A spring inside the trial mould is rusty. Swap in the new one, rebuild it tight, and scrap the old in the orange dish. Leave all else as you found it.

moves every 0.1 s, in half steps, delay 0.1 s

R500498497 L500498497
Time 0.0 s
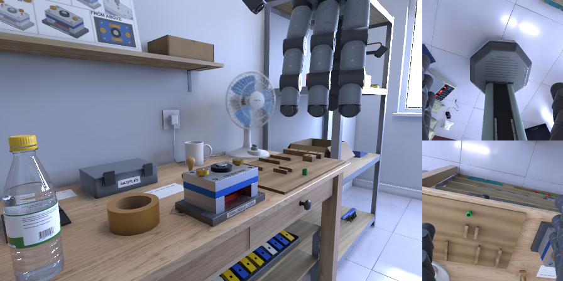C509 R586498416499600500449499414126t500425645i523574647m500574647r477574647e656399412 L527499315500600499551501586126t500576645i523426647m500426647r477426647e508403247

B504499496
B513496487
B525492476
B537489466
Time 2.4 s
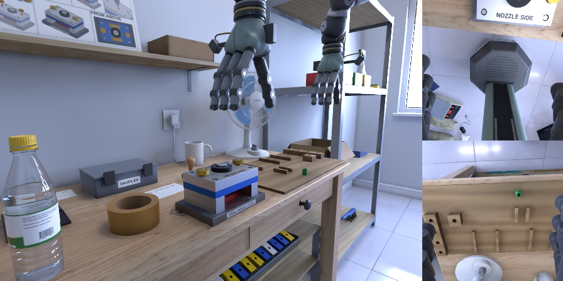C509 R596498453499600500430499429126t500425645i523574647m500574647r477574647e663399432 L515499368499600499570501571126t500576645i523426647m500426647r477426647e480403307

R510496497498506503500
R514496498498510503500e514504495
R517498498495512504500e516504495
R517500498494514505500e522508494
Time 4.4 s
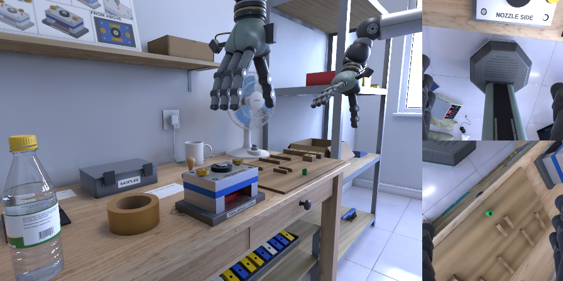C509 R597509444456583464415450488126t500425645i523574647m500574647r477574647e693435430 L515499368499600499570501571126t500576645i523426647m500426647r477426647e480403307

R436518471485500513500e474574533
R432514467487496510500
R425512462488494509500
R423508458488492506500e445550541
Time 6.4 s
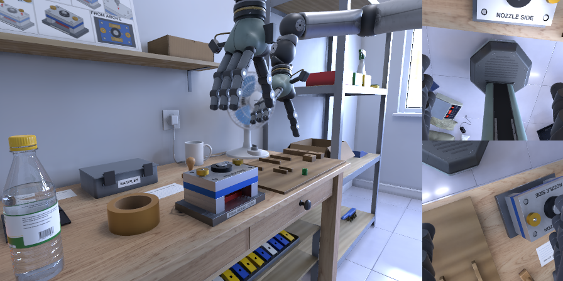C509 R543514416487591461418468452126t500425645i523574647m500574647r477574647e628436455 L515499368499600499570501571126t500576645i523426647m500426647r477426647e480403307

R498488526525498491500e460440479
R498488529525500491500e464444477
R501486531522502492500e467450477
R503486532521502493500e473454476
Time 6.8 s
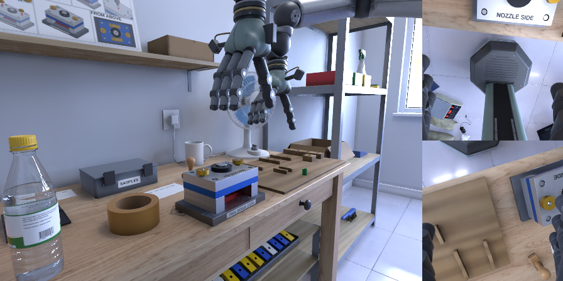C509 R543512423494597478416483448126t500425645i523574647m500574647r477574647e620422451 L515499368499600499570501571126t500576645i523426647m500426647r477426647e480403307

R502484530519502495500e477458477
R504484528518502493500e479464478
R505484526516502495500e482468481
R504486521512502497500e485474483
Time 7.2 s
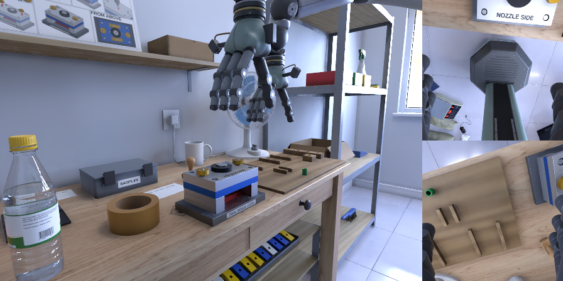C509 R543509431498600492415494448126t500425645i523574647m500574647r477574647e616413446 L515499368499600499570501571126t500576645i523426647m500426647r477426647e480403307

R503488515510500497500e488480486
R503490512507500498500e489486489
R502494507506502499500e492492494
R502496501
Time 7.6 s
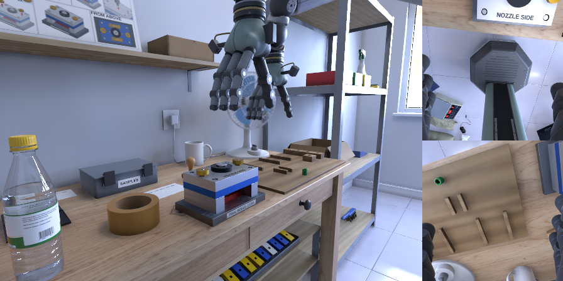C509 R544507435500600499415499448126t500425645i523574647m500574647r477574647e614408443 L515499368499600499570501571126t500576645i523426647m500426647r477426647e480403307

hold
R501498498
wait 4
R502498497
hold
hold
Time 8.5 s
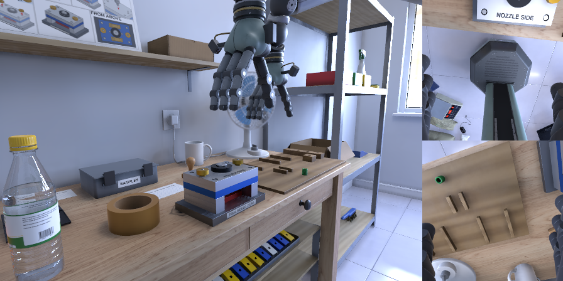C509 R544507435500600500414500449126t500425645i523574647m500574647r477574647e614407443 L515499368499600499570501571126t500576645i523426647m500426647r477426647e480403307

R496500492t500501500i500499500m500499500r500499500 L496504502500502500500t500498500i500501500m500501500r500501500
R488504483t500505500i500495500m500495500r500495500 L489510507t500495500i500505500m500505500r500505500
R478510476t500508500i500492500m500492500r500492500 L481518511500506500500t500492500i500508500m500508500r500508500
R470516470t500510500i500490500m500490500r500490500 L475524516500508500500t500490500i500510500m500510500r500510500
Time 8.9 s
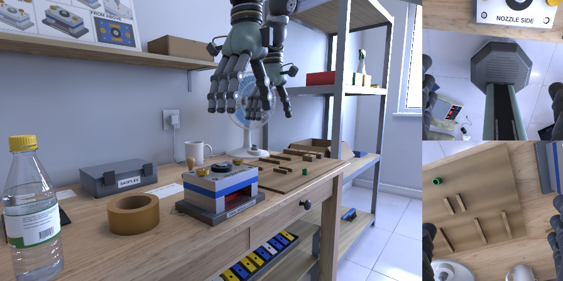C509 R542508432500600500414500449125t500428645i523570647m500570647r477570647e612408443 L513501369499600499571501570125t500572645i523430647m500430647r477430647e479404308

R464520462t500510500i500490500m500490500r500490500 L468530521502510501500t500490500i500510500m500510500r500510500
R459520458t500508500i500490500m500490500r500490500 L466534524502510501500t500491500i500511500m500511500r500511500
R459520455t500507499i500490499m500490499r500490499e442510480 L464536523501510498500t500493500i500511500m500511500r500511500
R459520455t500506499i500489499m500489499r500489499 L463536525501510498500t500494500i500511500m500511500r500511500
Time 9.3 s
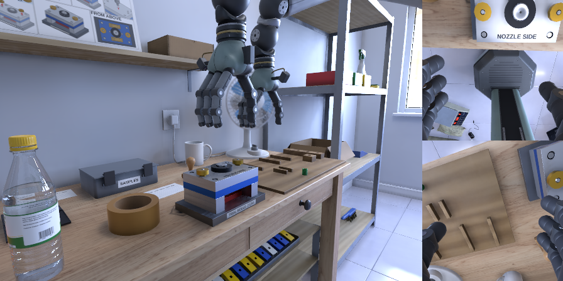C509 R534512424500600500414500449102t500439646i523558647m500558647r477558647e603410441 L506508375500600499577501564101t500561646i523443647m500443647r477443647e478408311

R460520457t500506500i500489500m500489500r500489500 L464532523502510501500t500494500i500511500m500511500r500511500
R463520459500498500500t500507499i500489500m500489500r500489500 L470530522502510501500t500493500i500511500m500511500r500511500
R467518464t500508499i500489500m500489500r500489500 L474526520502510501500t500492499i500511500m500511500r500511500
R472514471t500509500i500488500m500488500r500488500 L478522516502508501500t500491499i500511500m500511500r500511500
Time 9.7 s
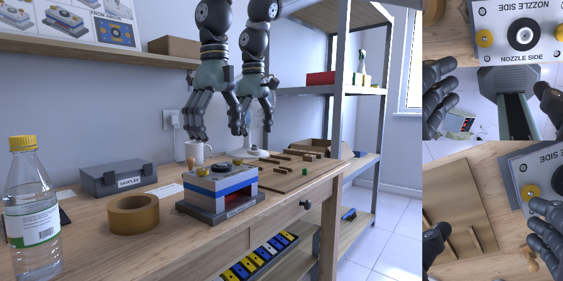C509 R525517415500600500415500448082t500446645i523545646m500545646r477545646e591413436 L498516380500600499581500558081t500555646i523456647m500456647r477456647e476413315

R478510476t500510500i500488500m500488500r500488500 L480518512502508501500t500490500i500512500m500512500r500512500
R483508479t500510500i500488500m500488500r500488500 L486514512502508501500t500490500i500512500m500512500r500512500
R489506484t500510500i500490500m500490500r500490500 L491510508500506500500t500490500i500507500m500507500r500507500
R493504489t500510500i500495500m500495500r500495500 L495506504500504500500t500490500i500505500m500505500r500505500
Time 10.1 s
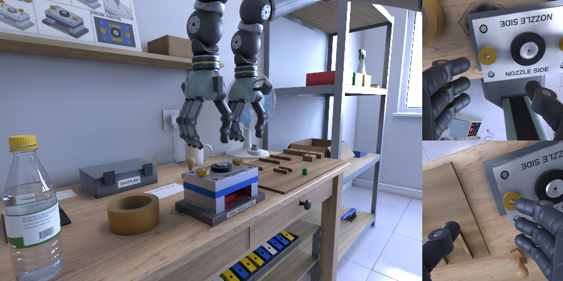C509 R520520410500600500415500448058t500456645i523531647m500531647r477531647e585415433 L494520383500600500585500553058t500544645i523469647m500469647r477469647e476416317

R496500495t500511500i500496500m500496500r500496500 L499502502t500490500i500504500m500504500r500504500
Rt500512500i500498500m500498500r500498500 Lt500489500
Rt500503500i500498500m500498500r500498500 Lt500496499i500503499m500503499r500503499
Rt500515496i500491498m500491498r500491498 Lt500485496i500509498m500509498r500509498
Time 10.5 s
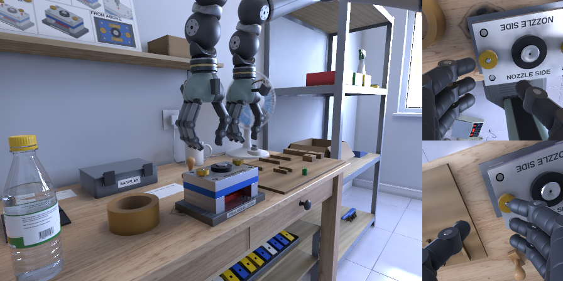C509 R519520409500600500415500448041t500467645i523526646m500526646r477526646e583416433 L493521383500600500585500552042t500533645i523473647m500473647r477473647e476416318

Rt500502500i500500501m500500501r500500501 Lt500498500i500501500m500501500r500501500
Rt500501500i500501500m500501500r500501500 Lt500499500
Rt500499502i500504501m500504501r500504501 L502498497t500501502i500496501m500496501r500496501
R503498500t500500501 Lt500499501
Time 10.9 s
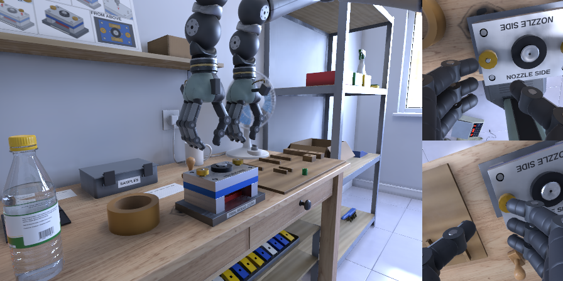C509 R519520409500600500415500448035t500472644i523524647m500524647r477524647e583416433 L493521383500600500585500552035t500529644i523476647m500476647r477476647e476416318

hold
Rt500501500 L503498500t500499500
R503500500
Re495496494
hold
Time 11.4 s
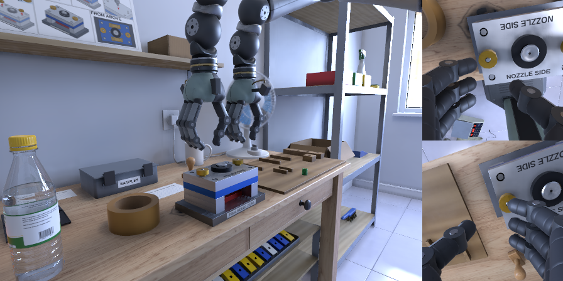C509 R519520409500600500415500448036t500472645i523525647m500525647r477525647e583416433 L493520383500600500585500552036t500528645i523474647m500474647r477474647e476416318

hold
R496514495 L498514499499500502500
R489530491500500503500 L496532499498502503500
R483538489498500506500 L494544501498502503500e503520525
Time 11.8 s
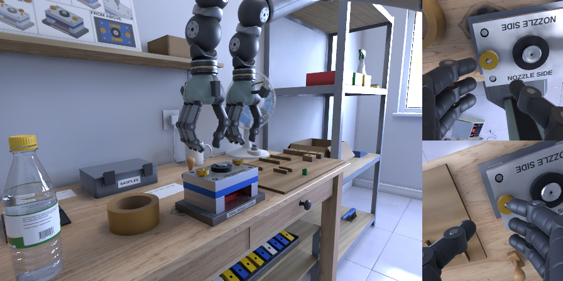C509 R518523409500600500415500448036t500472645i523525647m500525647r477525647e582416432 L493523383499600499586501552035t500528645i523474647m500474647r477474647e476417318

R483540489498500506500 L494546501498500506500
R490536490498500506500 L497540500498500506500
R495530494498500506500t500502500i500498500m500498500r500498500 L498532499t500498500i500502500m500502500r500502500
R498524496t500506500i500494500m500494500r500494500 L501526498500500503500t500494500i500506500m500506500r500506500
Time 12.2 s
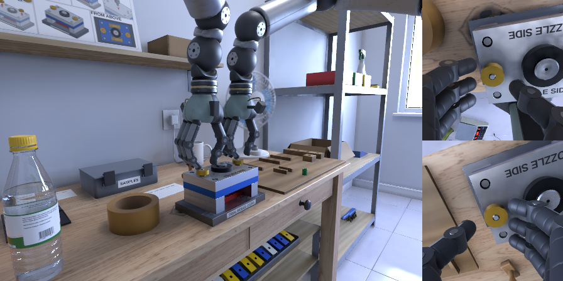C509 R515531407496600498415495448036t500472645i523525647m500525647r477525647e579422433 L491532383496600497586505551035t500528645i523474647m500474647r477474647e476421323

R500520497t500509500i500491500m500491500r500491500 L501522498t500491500i500509500m500509500r500509500
R500512497t500505500i500495500m500495500r500495500 L501510498t500495500i500505500m500505500r500505500
R503504500500496500500t500505500i500495500m500501500r500495500 L503502500500496500500t500495500i500506500m500500499r500506500
R506500502500470500500t500505498i500498499m500496498r500498499 L504500501500472500500t500495498i500502499m500504499r500502499
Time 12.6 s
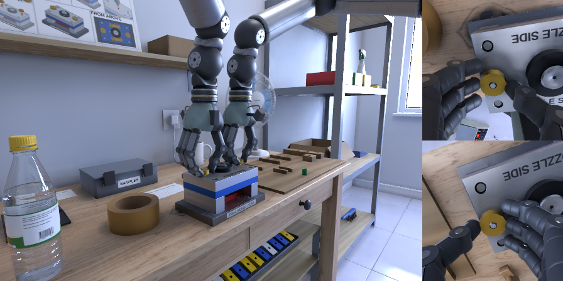C509 R514535406495600497415494448026t500478645i523518647m500521647r477518647e578426433 L491536383495600498586506551025t500522645i523481647m500479647r477481647e476424325

R506500505500442500500t500514495i500493498m500490497r500493498e497484490 L505500504498442499500t500485494i500507497m500510497r500507497
R502498504500414500500t500522490i500489496m500483495r500489496e491478483 L502500504498414499500t500477490i500510496m500516495r500510496
R500496503500394500500t500522490i500489496m500480494r500489496 L500498503500394500500t500477489i500511496m500518494r500511496
R499498502500388500500t500521490i500491496m500477492r500491496e481476470 L497498500500388500500m500520493
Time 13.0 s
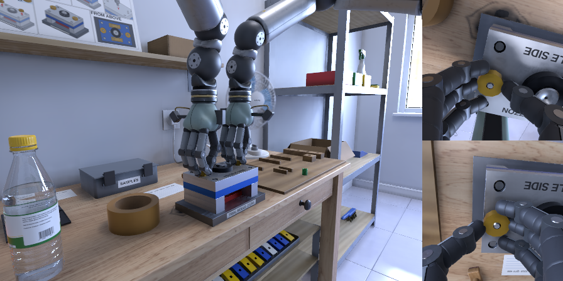C509 R514535407497600495451494413023t500484644i523510644m500524647r477510644e578423431 L492536384497600495550506586022t500517644i523490644m500477647r477490644e475427326

R496496499500386500500t500519491i500495498m500475492r500495498 L494498498498386499500t500478490m500523493r500505499
R497496498500386500500t500518492m500473491r500498500 L494498495498388499500m500524492e491524493
R500496497500390500500t500515493i500500501m500476493r500501501e480492474 L495498494500390500500t500479491i500500501r500501500
R500496497502390501500t500514494i500502502m500478494e485514493 L496498492499388502500t500481491i500499501
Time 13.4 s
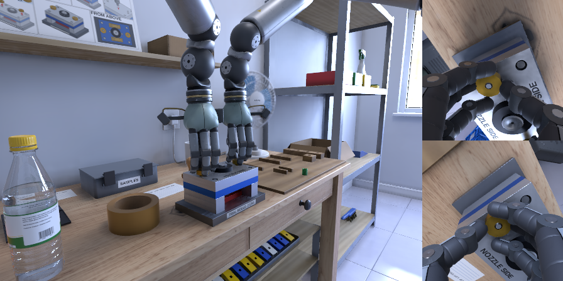C509 R513535407502600494534493406022t500486643i523504642m500525648r477504642e574417425 L491536385502600494468506595022t500516644i523495642m500476647r477496642e473433324

R501498496502386501500t500512495m500480494r500502501e489528504 L496498492498386499500t500483492i500500501m500522493r500499500e489514484
R502498497502386501500t500510496i500502501m500481495r500502501e490526503 L497498490498386499500t500484493r500498501e488508480
R504498498503388500500t500509496i500502500m500482495r500503501e488516496 L499498489499386502500t500485494i500499500m500521494e487516477
R504498498503386500500t500508497i500503501r500503501e487508490 L500498487499386502500t500486494m500520494r500498501e489516479
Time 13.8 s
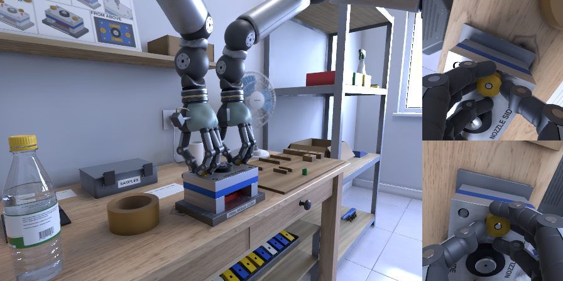C509 R512535406505600497593494464023t500485644i523506643m500525648r477506643e572420424 L490536384506600498407506537022t500516644i523494643m500476647r477495643e470436320

R504498498502386501500t500508497m500482495e490500490 L501498488498386499500t500487495r500498501e492504481
R504498498500386500500t500509497m500480494e493498492 L503500490498386499500i500498501e492506481
R506498499500386500500t500510496e495498494 L504500488498386499500i500499501e493516482
R504498501502386501500e499494494 L506500489498386499500
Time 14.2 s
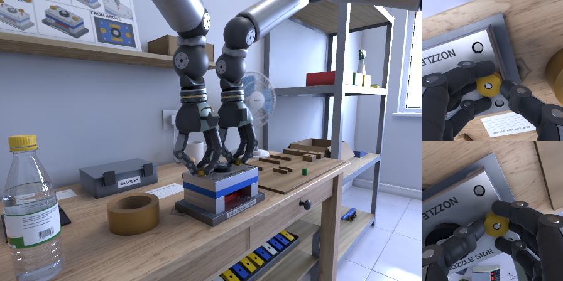C509 R513535405506600502587494548023t500483645i523508644m500524648r477508644e570420422 L490536383505600503412506453022t500516644i523493643m500476648r477493644e468438315

R504498501500386503500e503496500 L507500491498386499500t500488495
R504498501499388504500e513498513 L508498493500388497500t500489496m500519494e495502491
R505498504497388508500t500508497m500486496e520500523 L508498493501388493500t500492497m500516496e495500486
R503498502495402509500t500503499m500495499 L506498495502404491500t500497499m500506499e494512485
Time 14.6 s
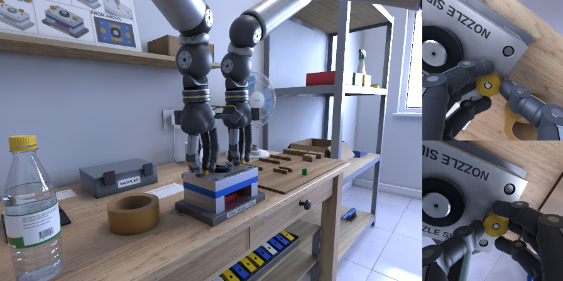C509 R514535405501600504520495598023t500483645i523508644m500523648r477508644e571419422 L490536382503600507479508403022t500516644i523493644m500476648r477493644e467441312

R503498502498424509500t500501500m500501500 L506498495502424494500t500501500m500501500e498512493
R502498501499456504500t500500499i500501500r500501500 L505498496500456497500i500499500m500500499r500499500e498506499
Rt500500499i500502500m500501500r500502500 Lt500501500i500498500m500500499r500498500
Ri500502500m500501500r500502500 L501500498500498500500t500501500m500501499r500498500
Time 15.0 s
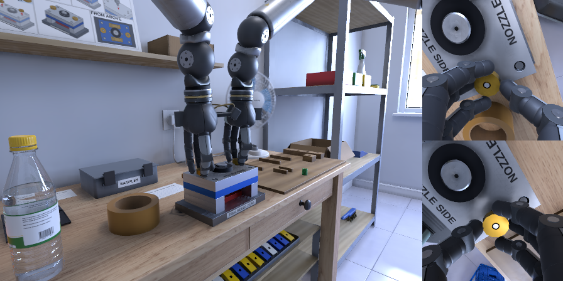C509 R514535405495600502474497596027t500480645i523509644m500525648r477509644e574416425 L491536382503600509525508404027t500517644i523492644m500472648r477492644e466442309

Rt500498500i500503500m500503500r500503500 Lt500503500i500496500m500499500r500497500
R500498500502500501500t500494500i500509501m500505499r500509501 Lt500507500i500488501m500496499r500490501
Rt500491500i500513502m500505499r500513502 Lt500509500i500481502m500495499r500486502
R503498500t500493500i500512502m500502499r500512502 Li500479503m500497499r500487503
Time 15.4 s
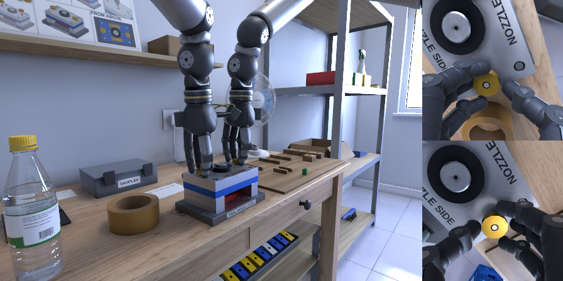C509 R514535405495600502473497596033t500477645i523515645m500528648r477514644e574416424 L491536382502600509526508404033t500521644i523486644m500470648r477486644e466443309

Rt500497500i500508501m500499499 Lt500505501i500490502m500500499r500491502
R503498500500504500500m500497499r500505501 L503498502500504500500i500498501m500503500
R504494501500526497500i500503500m500497500 L504494505500526503500m500504499
R503490502499554494500 L502488507499554504500t500501500i500502500m500504500
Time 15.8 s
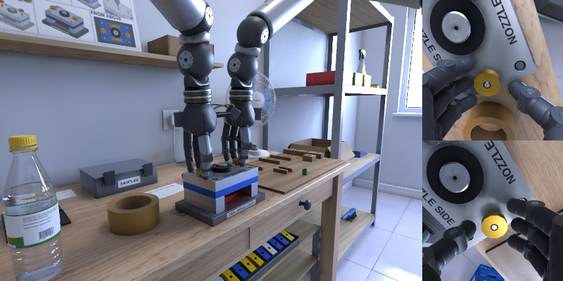C509 R514535405496600502477497597038t500472645i523524646m500528646r477524646e574416424 L491536382503600509522508403039t500527645i523473646m500470647r477476646e466443309

R502488501502582494500 L501486506498582506500m500504500r500499500
R501490498505604494500 L502488504498604509500e513472525
R502494497504610495500 L503492502499612507500e513470523
R501496498501612498500 L503496500499614504500e509480517
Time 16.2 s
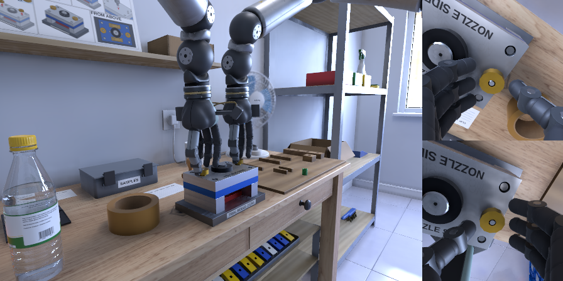C509 R514533405503600505542495590036t500472645i523526646m500526647r477525646e573420425 L491534383503600506456507410036t500527645i523474646m500474647r477475647e467438313

R501498498500614500500 L503498500499614502500
R502500501500614500500 L503498500500614500500e511480519
R502500501500614500500 L502498501502614501500
R503500500500614500500 L503498500502612501500
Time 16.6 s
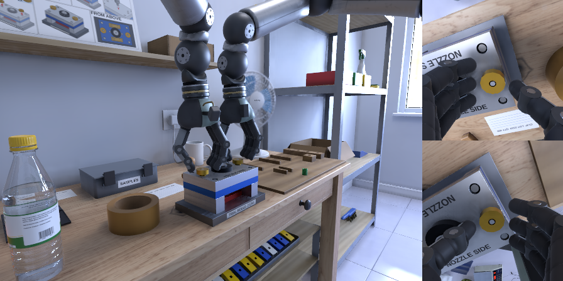C509 R514532406505600501596495526036t500472645i523526646m500526647r477525646e573427429 L491534383506600501403506476035t500527645i523474646m500474647r477475647e469433316

R503500500501612498500 L503498500502612501500e518476526
R502500501501612498500e507520513 L504498501502614501500
R502498501502612501500e510506510 L504498501502614501500
R502498501502616501500 L503498500499614502500
